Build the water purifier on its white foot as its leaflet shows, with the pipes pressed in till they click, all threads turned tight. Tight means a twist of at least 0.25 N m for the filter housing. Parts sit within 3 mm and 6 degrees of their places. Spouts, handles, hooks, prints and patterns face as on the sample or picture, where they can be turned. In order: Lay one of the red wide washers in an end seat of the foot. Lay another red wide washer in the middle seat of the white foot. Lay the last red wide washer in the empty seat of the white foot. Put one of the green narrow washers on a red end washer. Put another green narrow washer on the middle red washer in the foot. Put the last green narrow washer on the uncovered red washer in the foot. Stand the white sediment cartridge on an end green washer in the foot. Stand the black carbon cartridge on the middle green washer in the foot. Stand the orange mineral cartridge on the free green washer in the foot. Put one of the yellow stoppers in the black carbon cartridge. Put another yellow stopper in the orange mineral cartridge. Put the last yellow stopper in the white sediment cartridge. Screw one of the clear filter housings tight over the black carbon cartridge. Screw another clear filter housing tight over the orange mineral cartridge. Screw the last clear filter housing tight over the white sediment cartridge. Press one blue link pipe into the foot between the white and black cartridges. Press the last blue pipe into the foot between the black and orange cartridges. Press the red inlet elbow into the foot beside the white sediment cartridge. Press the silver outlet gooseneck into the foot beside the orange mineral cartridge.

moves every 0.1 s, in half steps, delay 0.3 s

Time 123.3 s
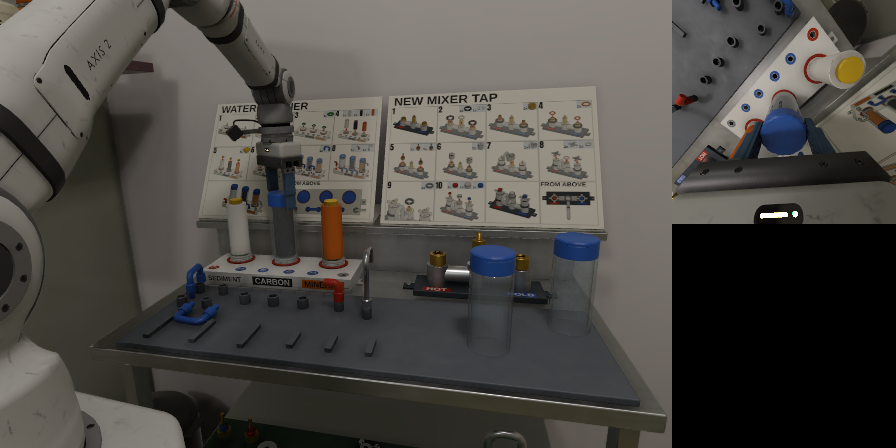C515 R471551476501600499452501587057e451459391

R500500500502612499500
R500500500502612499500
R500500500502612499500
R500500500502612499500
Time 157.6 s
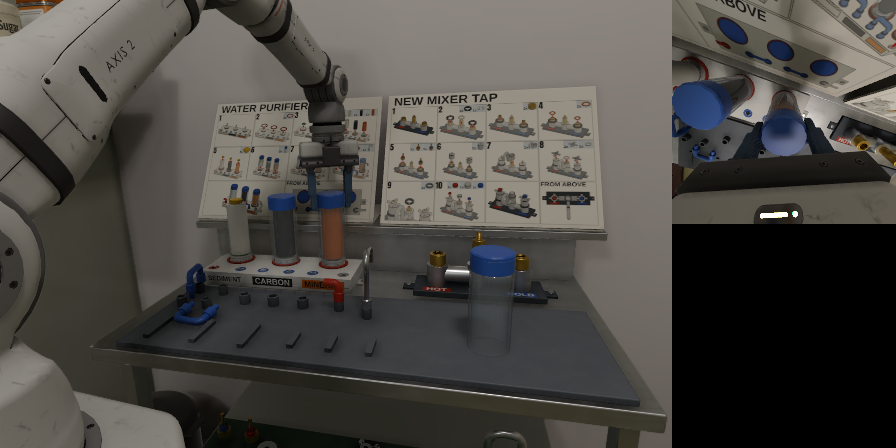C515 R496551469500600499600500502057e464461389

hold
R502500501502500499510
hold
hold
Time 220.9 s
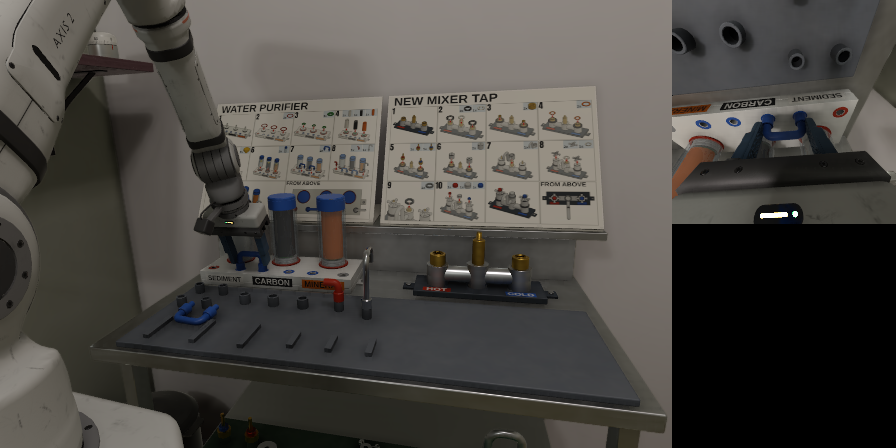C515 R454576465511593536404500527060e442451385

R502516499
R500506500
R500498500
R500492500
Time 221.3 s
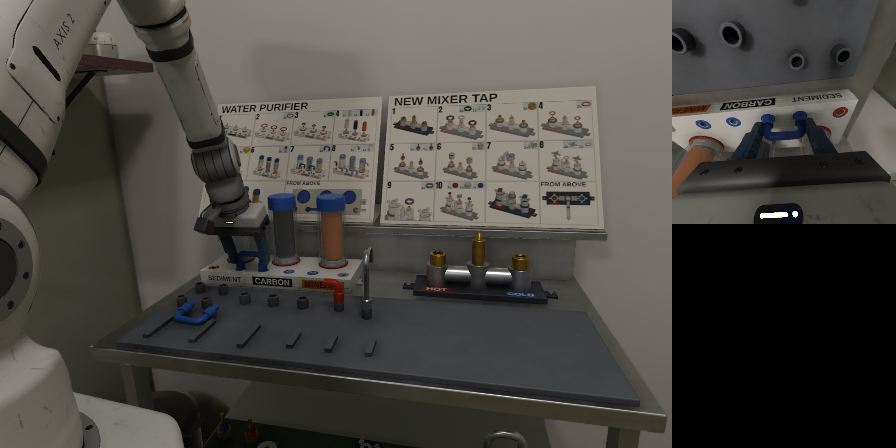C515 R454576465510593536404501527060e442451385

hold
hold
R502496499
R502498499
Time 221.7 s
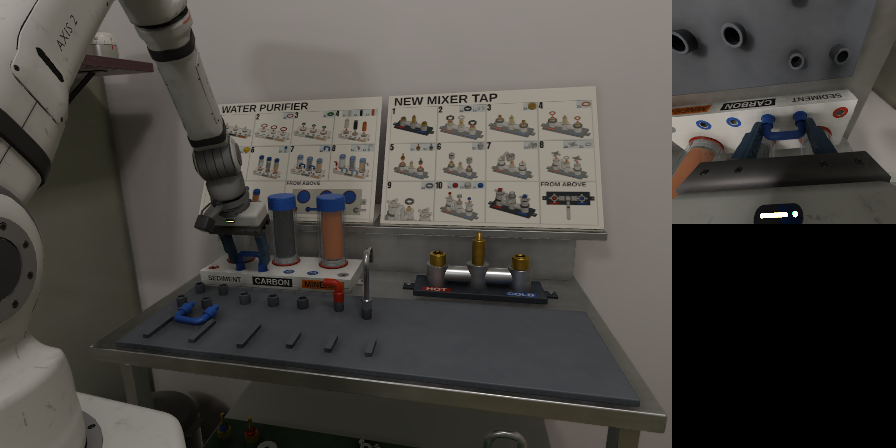C515 R454576465510594533404501527060e442450385

hold
hold
R502500499499500498516
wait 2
R500500500
hold
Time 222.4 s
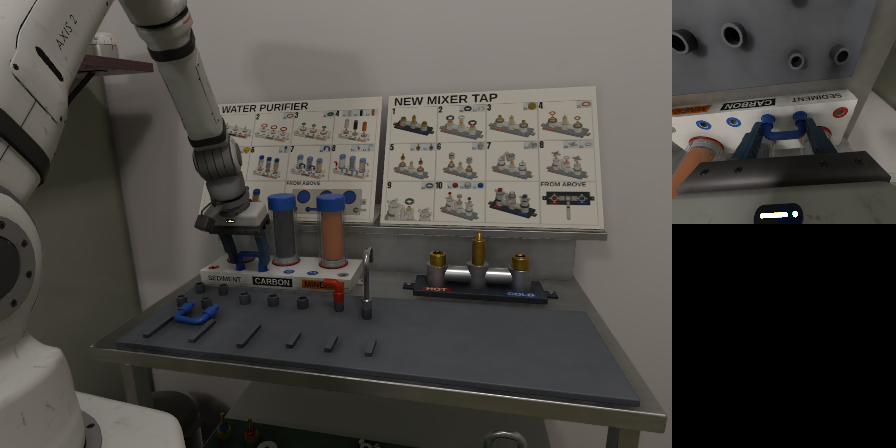C515 R454576465510594533404501527060e442450385

hold
hold
hold
R499488498
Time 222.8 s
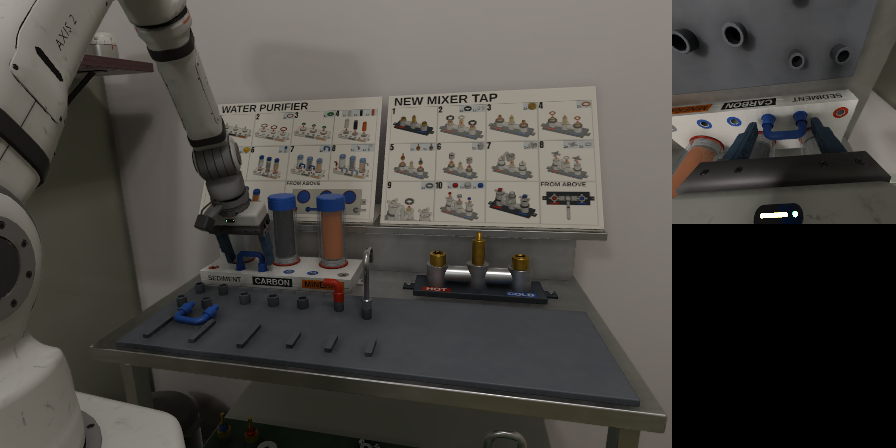C515 R454576465511594533404501527076e442450385

R499474496
R494454485504500499500
R488438472506502498503
R481428453508504498500
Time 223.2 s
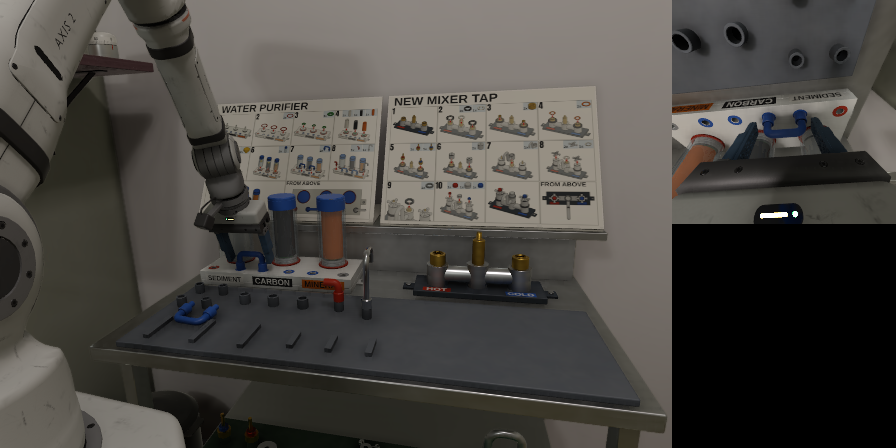C515 R454574464511594533404501527076e442450385

R478428440510504497500
R474428434512504497500
R474428432510504497500
R474428432510504497500
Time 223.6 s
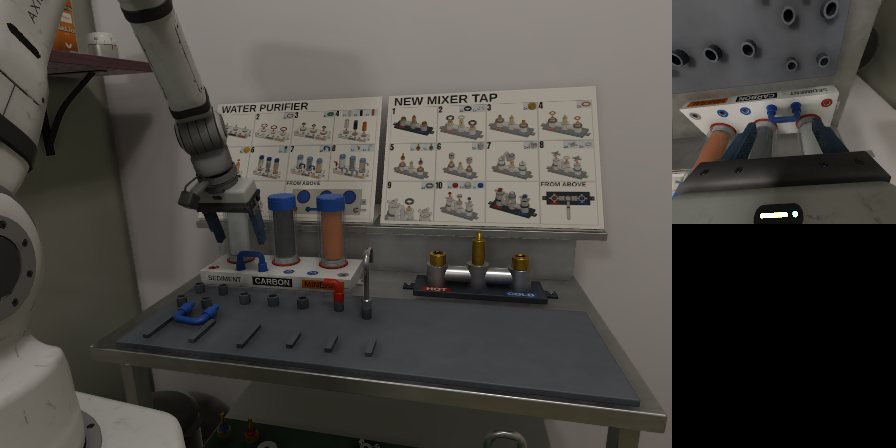C515 R451561457513592538404501529079e439441374

R474428434510504497504
R476428434512504497500
R474428434510504497500
R477434438510504497500
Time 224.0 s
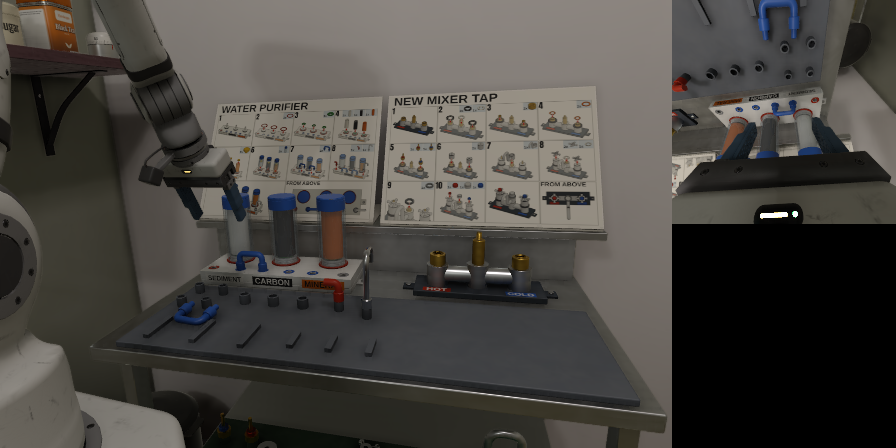C515 R446546442516588545405501532079e435430353

R480442447508502498500
R486460462505502497500
R492476477
R495488491
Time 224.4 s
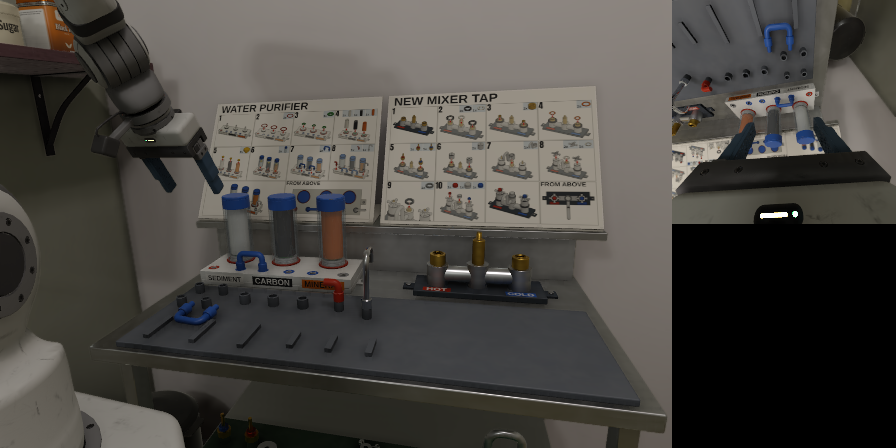C515 R441531429519584551406500534083e433423330

hold
hold
hold
hold
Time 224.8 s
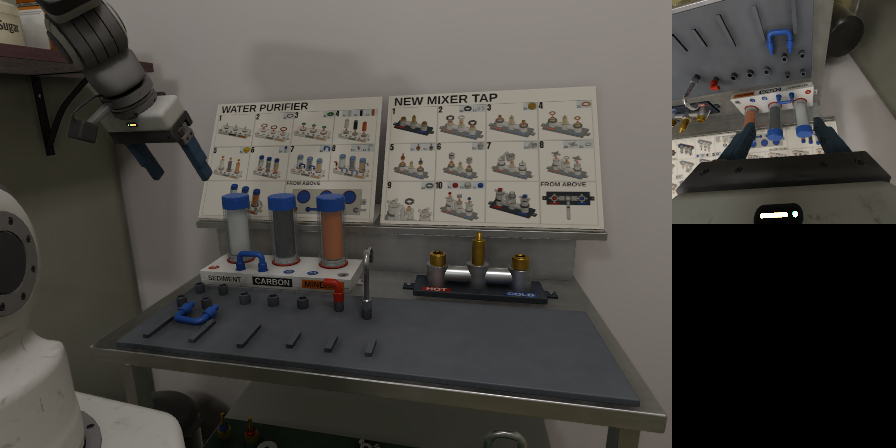C515 R439526424520583552406501535083e433423319

R500500500
R500506500
R500516500e500516500
R500528500e501530496
R500536500e501542496
R500544500e500542500
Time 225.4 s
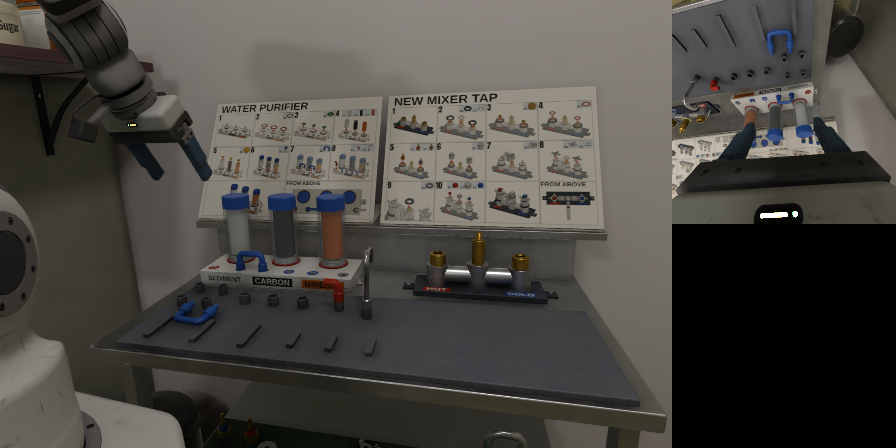C515 R439527425520583552406501535083e433423320

R500554500e500542506
R500552500e500542506
R500544500e500542500
R500540500e499542498
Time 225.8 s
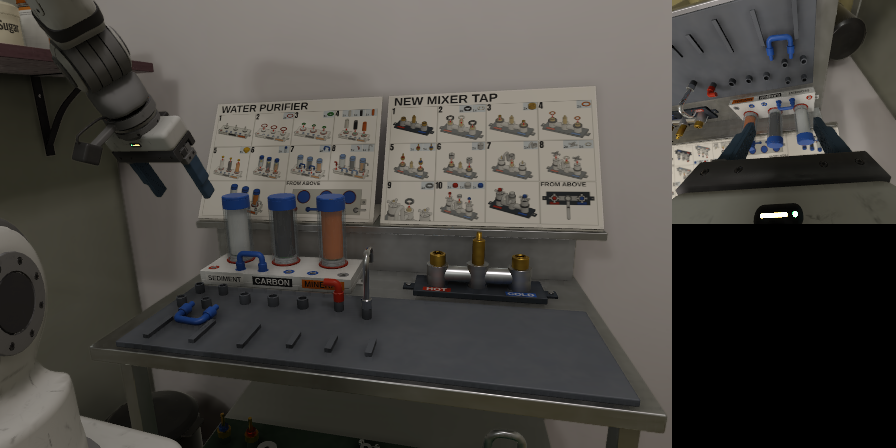C515 R439534425520583552406501535083e433430320

R500542500e500542500
R500544500e500542500
R500544500e500542500
R500540500e499542498
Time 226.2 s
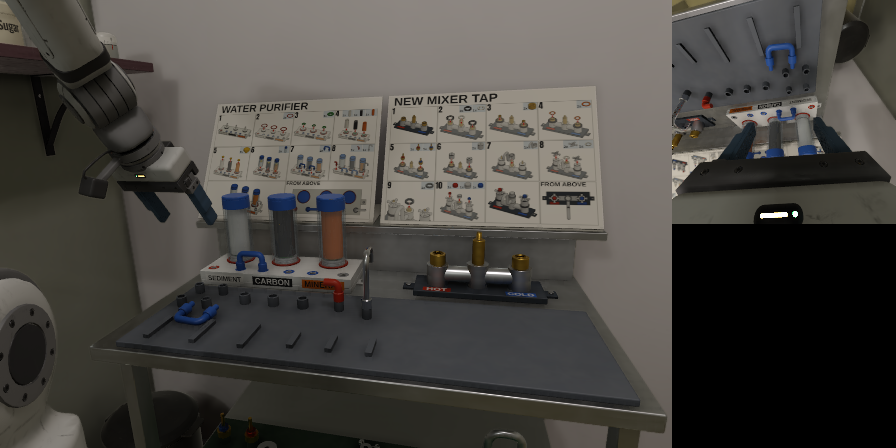C515 R439545424520583552406501535083e433440320

R500540500e499542498
R500540500e499542498
R500542500e499542498
R500542500e499542498
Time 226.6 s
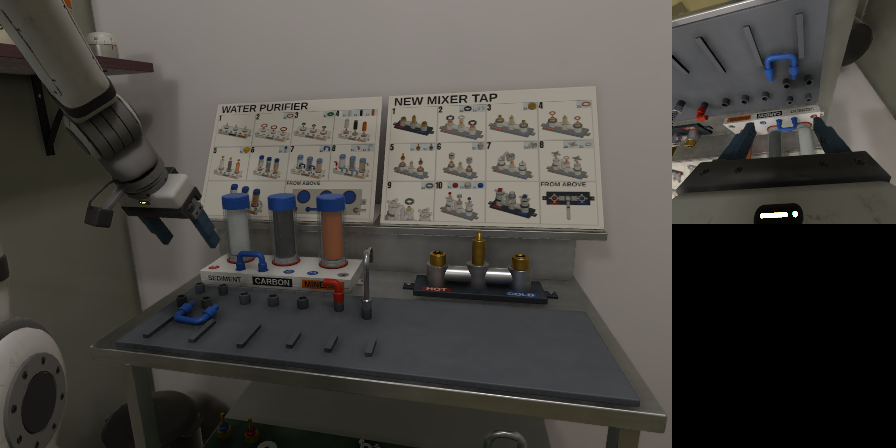C515 R439554425520583552406501535083e433449321

R499542498e500542500
R499542498e500540500
R500540500e500540500
R500538500e499542498
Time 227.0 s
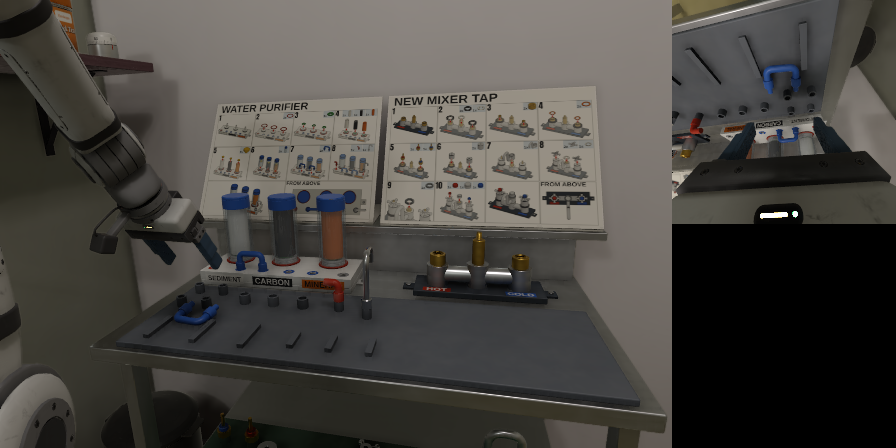C515 R439563425520583552406501535083e433458320

R500536500e501542496
R500528500e502542491
R500518500e500528494
hold
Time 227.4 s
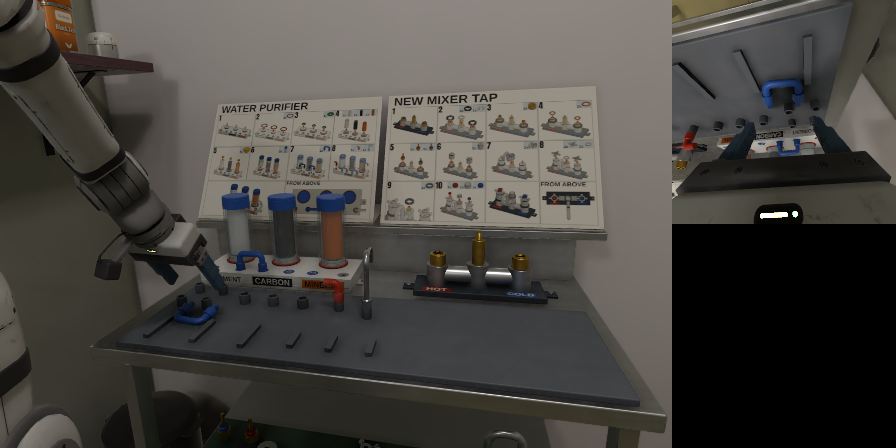C515 R439572424520583552406501535083e433467320

hold
hold
hold
R501510502
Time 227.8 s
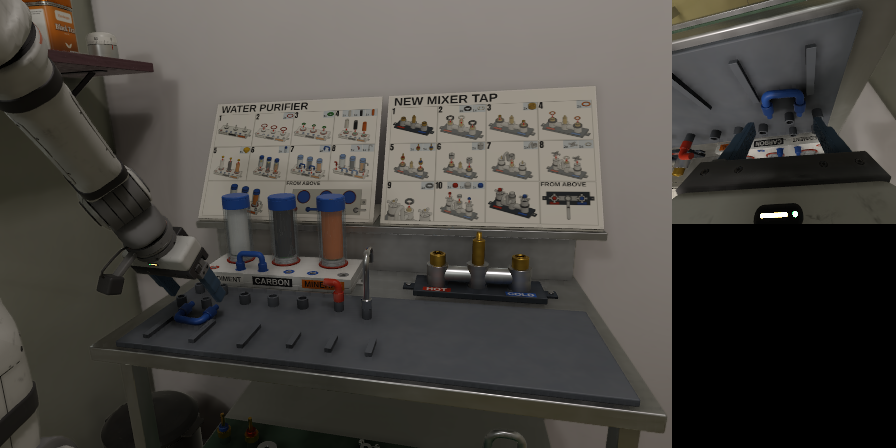C515 R439576424520583552406501535083e433473319

R499520502
R499528502
R498530501
R500528500
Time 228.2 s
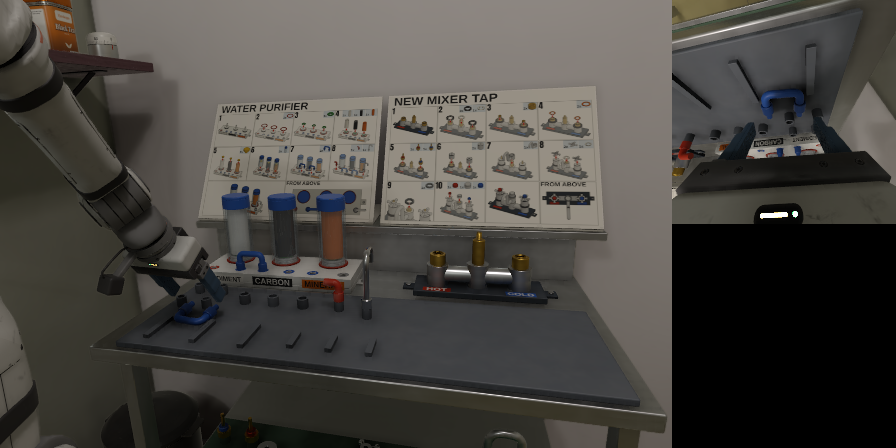C515 R439577425520583552406501535083e433473320

R500522500
R500514500
hold
hold
